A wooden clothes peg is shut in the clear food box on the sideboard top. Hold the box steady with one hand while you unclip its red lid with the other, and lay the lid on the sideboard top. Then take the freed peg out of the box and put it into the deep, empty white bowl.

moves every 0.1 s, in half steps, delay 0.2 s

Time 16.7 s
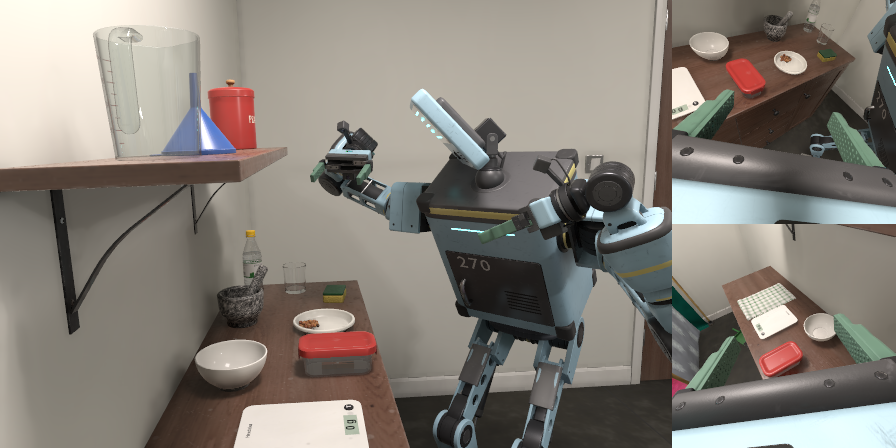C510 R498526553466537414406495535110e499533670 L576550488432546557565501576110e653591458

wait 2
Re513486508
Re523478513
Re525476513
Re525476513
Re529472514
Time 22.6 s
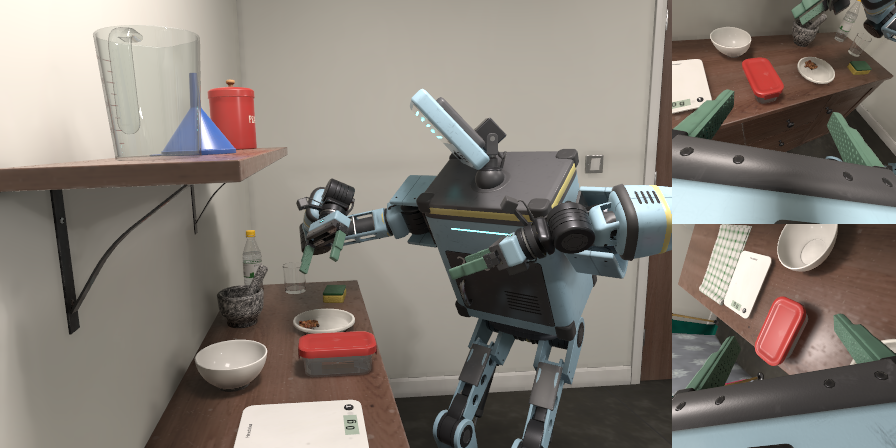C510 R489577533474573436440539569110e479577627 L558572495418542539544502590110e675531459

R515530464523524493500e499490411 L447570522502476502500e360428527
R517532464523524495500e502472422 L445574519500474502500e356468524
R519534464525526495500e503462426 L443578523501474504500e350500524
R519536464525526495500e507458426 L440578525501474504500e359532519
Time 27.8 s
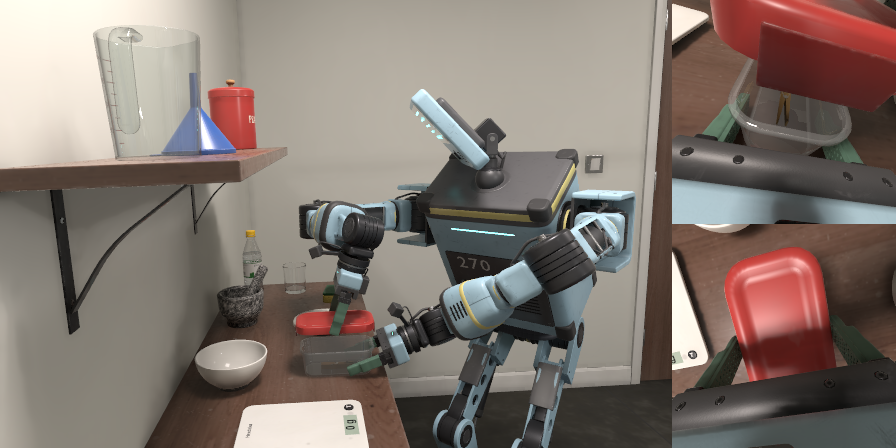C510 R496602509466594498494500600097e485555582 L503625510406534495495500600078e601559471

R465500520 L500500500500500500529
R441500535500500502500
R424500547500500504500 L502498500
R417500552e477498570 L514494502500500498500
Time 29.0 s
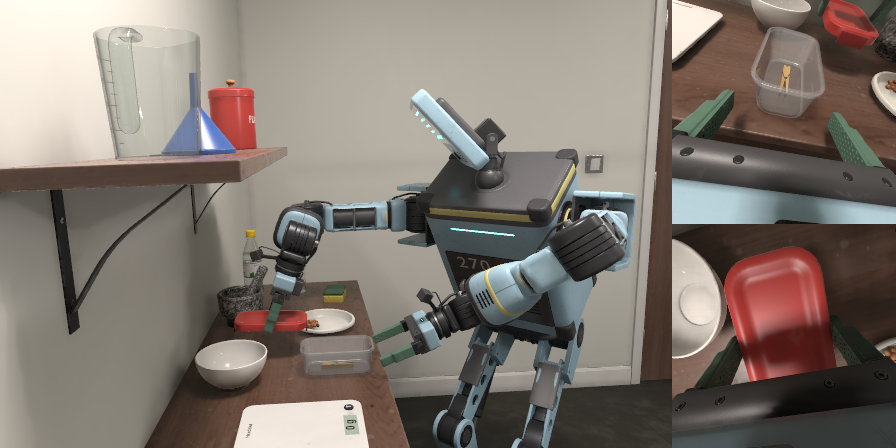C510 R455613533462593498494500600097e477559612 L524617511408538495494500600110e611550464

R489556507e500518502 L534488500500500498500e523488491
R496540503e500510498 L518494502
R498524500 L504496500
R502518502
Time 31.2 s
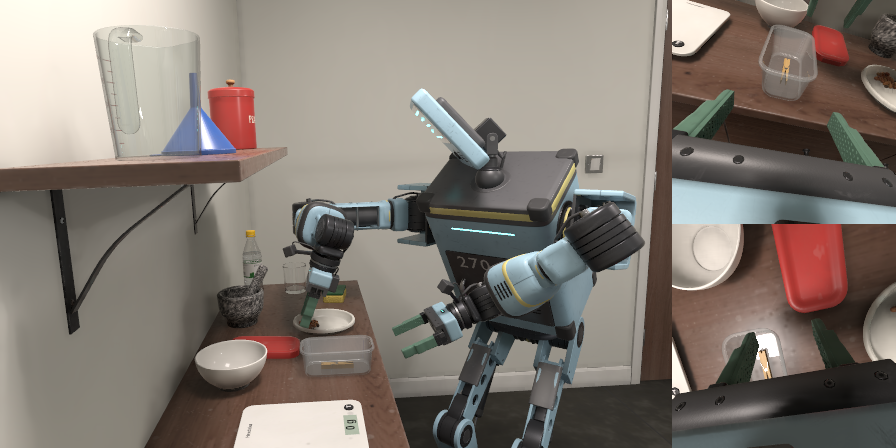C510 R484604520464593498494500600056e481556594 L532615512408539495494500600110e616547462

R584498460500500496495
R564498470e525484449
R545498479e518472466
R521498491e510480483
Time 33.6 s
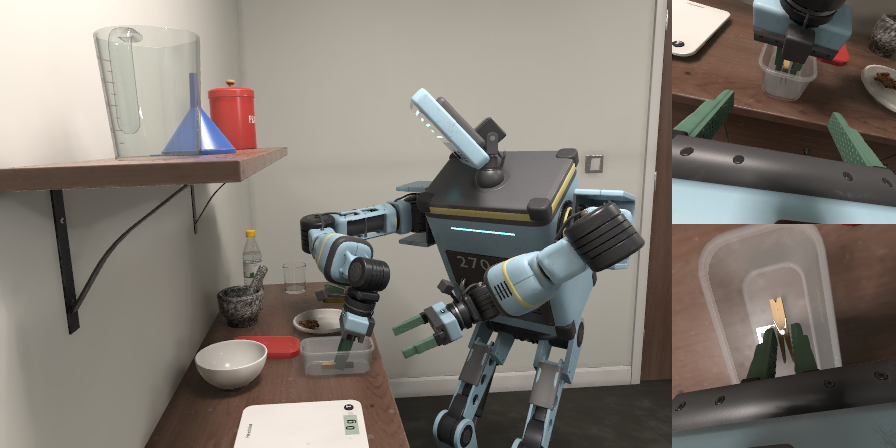C510 R498626509466594498494500600011e486563581 L532615512408539495494500600110e616547462

R500500500500500500496
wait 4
R502482500
R502460500
R498436502
R492422501500498500500
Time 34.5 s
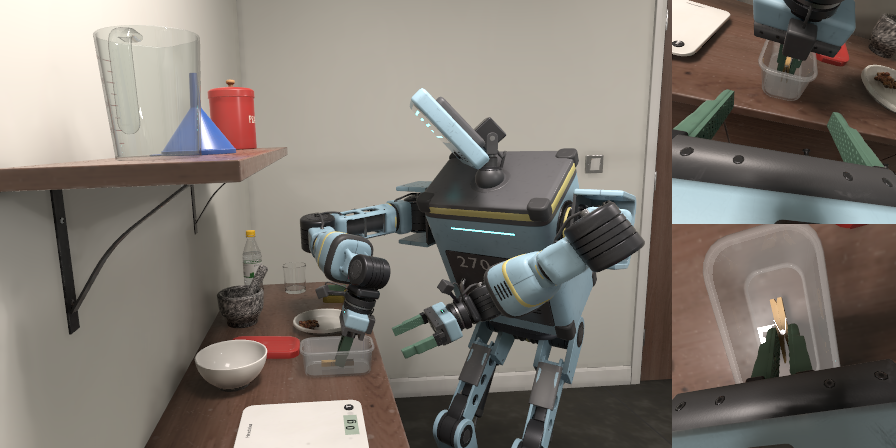C510 R499622509466594498494500600011e486561581 L532615512408539495494500600110e616547462

R472422495500492500500
R449436490500486500500
R425462485500480502500e491476521
R412484481500478502500e494486515
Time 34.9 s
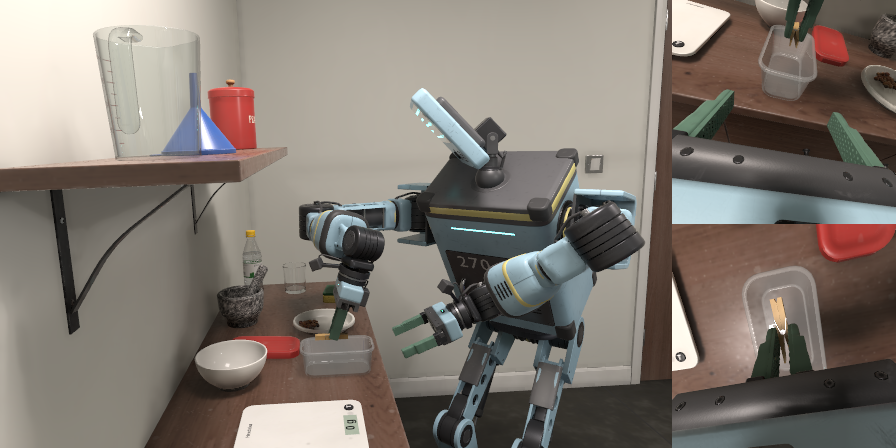C510 R492606508466594496488500599011e485554584 L532614512408539495494500600110e616547462

R406496478498476502500
R404498478498476504500
R406504480498476504500
R406500478498476502500
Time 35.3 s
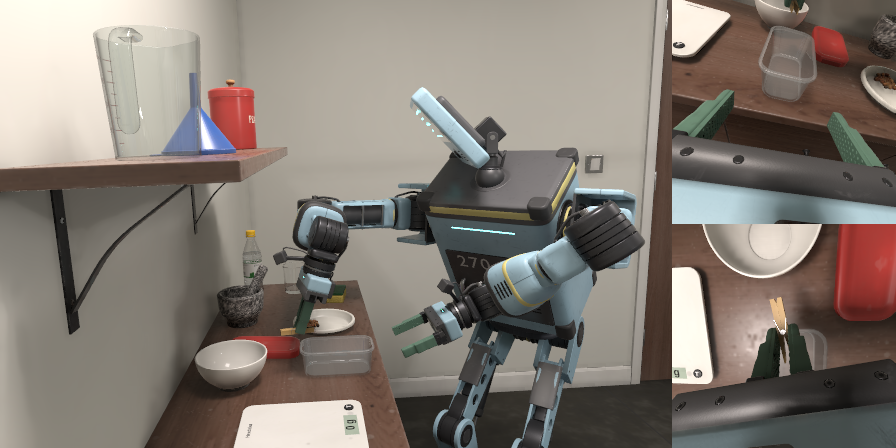C510 R472604504466594490471500596011e484553587 L532615512408539495494500600110e616547462

R408504478498478502500
R414508481498480504500
R433510486498486504500
R455510488500490502500
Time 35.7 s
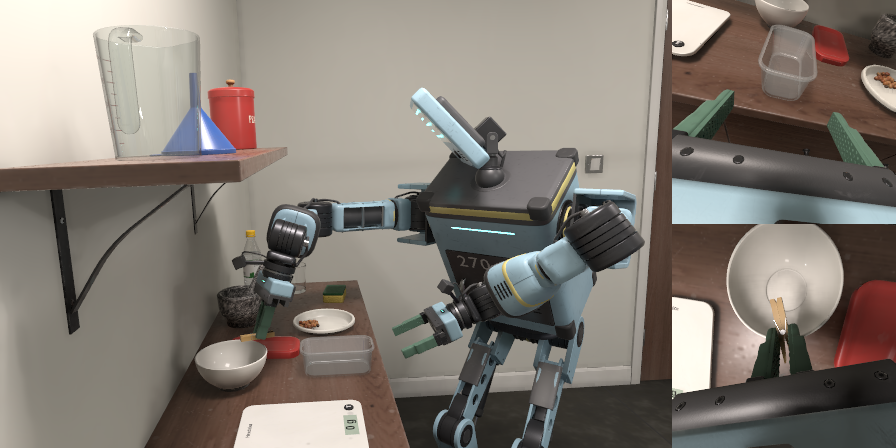C510 R452605499468593484455500589011e484554585 L532615512408539495494500600110e616546462

R479506493 L500500500
hold
hold
hold
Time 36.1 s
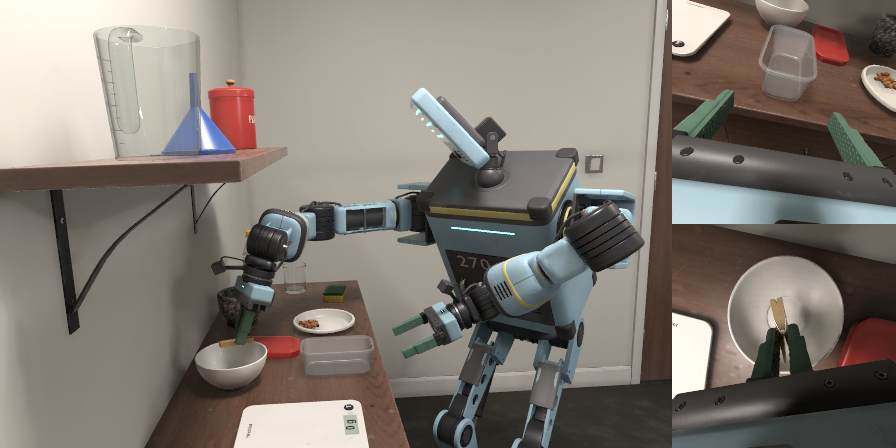C510 R446606498468593482451500587011e486555582 L532615512408539495494500600110e616546462

R498516500
R494534499
R492552497
R490560497
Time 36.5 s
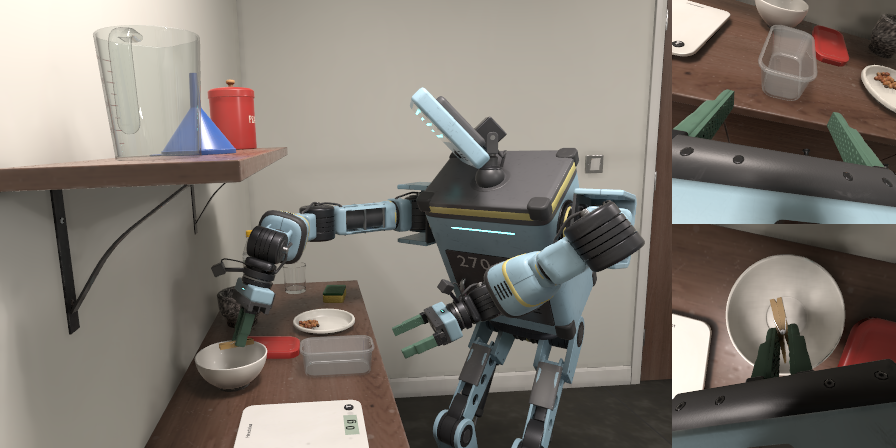C510 R445609498468593482451500587011e486557582 L532615512408539495494500600110e616546462

R492556497
R496542498
R498530498
R500524500
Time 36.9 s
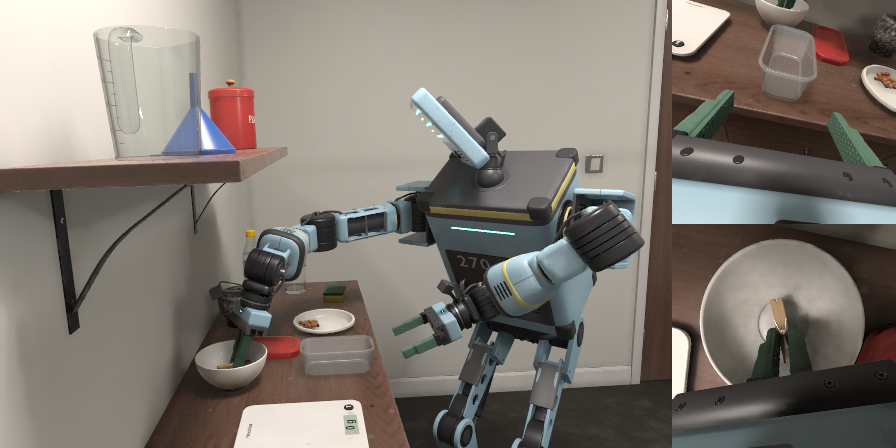C510 R444621497468593482451500587011e487563580 L532615512408539495494500600110e616546462

hold
R500506502500502500522
hold
R500506502500500500500
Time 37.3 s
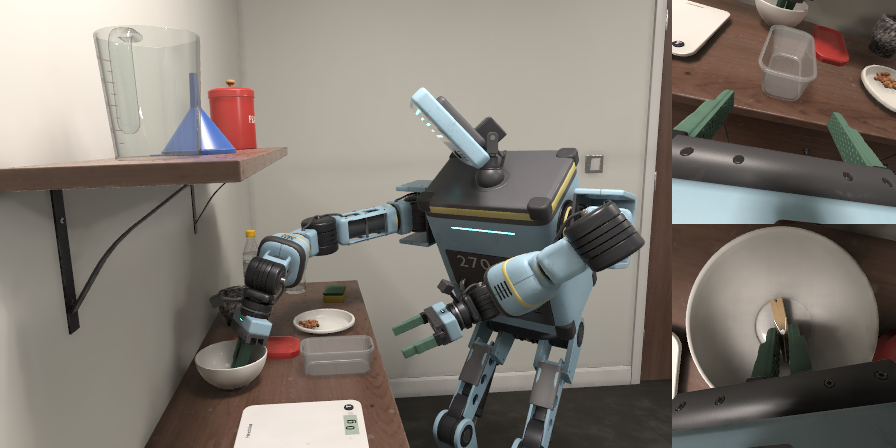C510 R444623497467593482451500587012e487564579 L532615512408539495494500600110e616546462

hold
R500498500
hold
hold
hold
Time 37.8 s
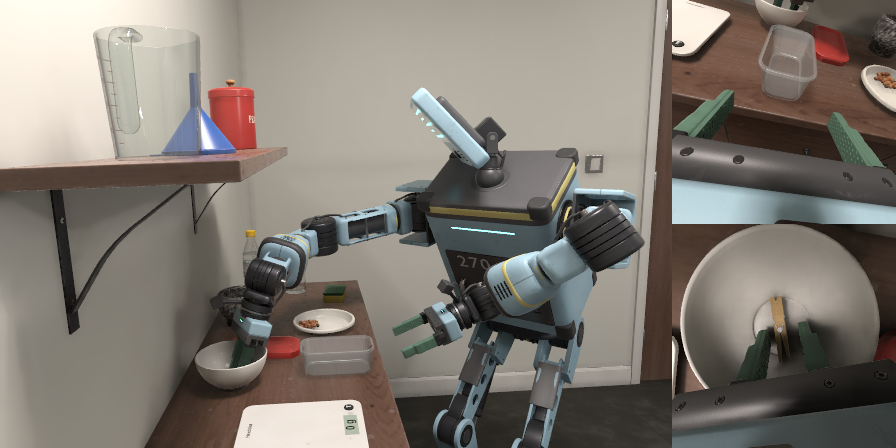C510 R444624497467593482451500587033e487565580 L532615512408539495494500600110e616546462

R504480502
R509460505
R517438508
R522424515500500498522
R527416524
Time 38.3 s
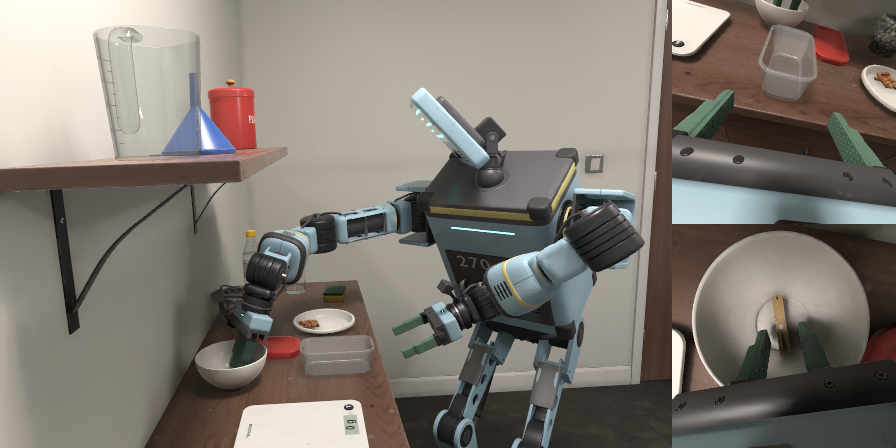C510 R445618498467593482451500587033e485561582 L532615512408539495494500600110e616547462

R532420534500500500540e482452546
R539430545500500500537e481458554
R544440552502500500540
R537456545
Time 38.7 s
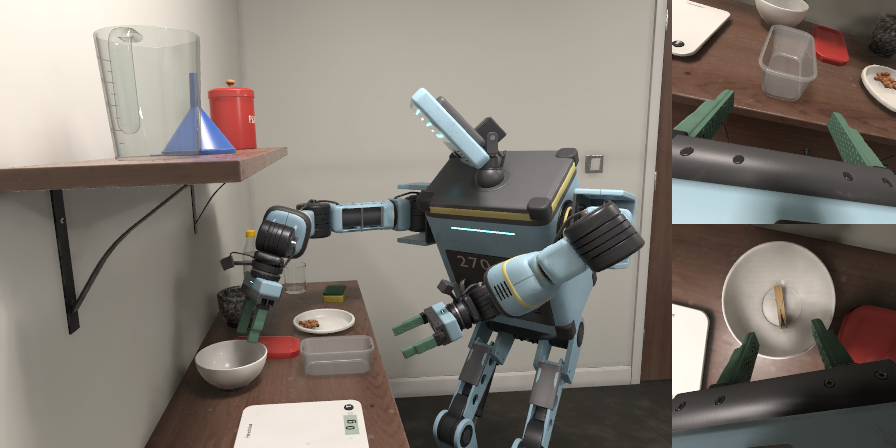C510 R451600504467593481452500587076e481551592 L532615512408539495494500600110e616547462

R524472531
R512488516
hold
hold
